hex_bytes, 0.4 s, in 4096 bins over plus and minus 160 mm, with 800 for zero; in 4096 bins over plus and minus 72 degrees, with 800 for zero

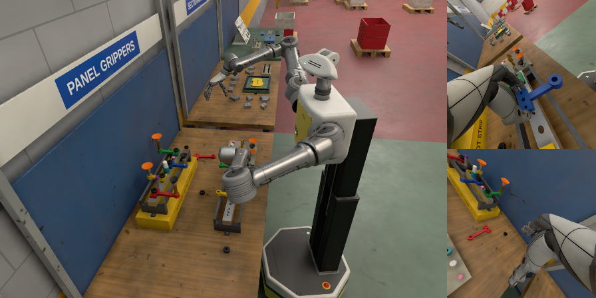R -80 801 1674, 0 100 0, -97 0 -25, 104, tips 9 -10 133, 25 112 135, 6 113 135, -11 113 131. L 15 1003 1169, 0 100 0, -19 0 -98, 50, tips 13 -18 134, 27 -84 135, 8 -85 135, -12 -47 60. Base. Camera 1134, -3 58 81, 100 5 0

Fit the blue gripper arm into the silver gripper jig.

8008008008008008000008008008008008008008008008008008008007D981C8257F88237EBA99800800800800800800800800800800800800800800800
